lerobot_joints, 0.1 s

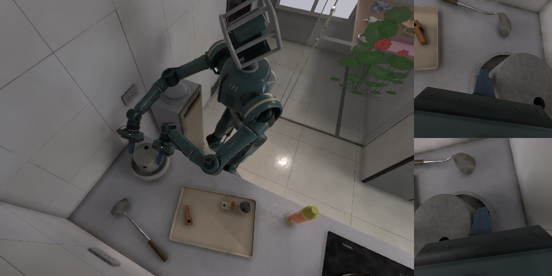R joints 74 10 -83 46 -92 44 -19, 686 -1 141, 42 49 -77, 75 -66 -1, 0. L joints 67 20 -83 89 -151 100 105, 555 125 138, 50 40 -77, 63 -78 0, 0. Torso joints 439. Base. Camera 468 629 1101, -19 -49 -85, -93 36 0
{"right_j1.pos": 73.9, "right_j2.pos": 9.7, "right_j3.pos": -82.7, "right_j4.pos": 45.7, "right_j5.pos": -92.0, "right_j6.pos": 43.7, "right_j7.pos": -18.8, "right_grip.pos": 0, "left_j1.pos": 66.5, "left_j2.pos": 19.6, "left_j3.pos": -83.1, "left_j4.pos": 89.4, "left_j5.pos": -150.6, "left_j6.pos": 100.0, "left_j7.pos": 104.8, "left_grip.pos": 0, "t1.pos": 439.0, "forward.pos": 0.0, "left.pos": 0.0, "turn_left.pos": 0.0}

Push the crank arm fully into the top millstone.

{"right_j1.pos": 75.3, "right_j2.pos": 14.3, "right_j3.pos": -83.7, "right_j4.pos": 53.6, "right_j5.pos": -93.7, "right_j6.pos": 44.5, "right_j7.pos": -13.9, "right_grip.pos": 0, "left_j1.pos": 71.0, "left_j2.pos": 20.3, "left_j3.pos": -86.2, "left_j4.pos": 94.3, "left_j5.pos": -145.7, "left_j6.pos": 102.6, "left_j7.pos": 108.5, "left_grip.pos": 0, "t1.pos": 439.6, "forward.pos": 0.0, "left.pos": 0.0, "turn_left.pos": 0.0}
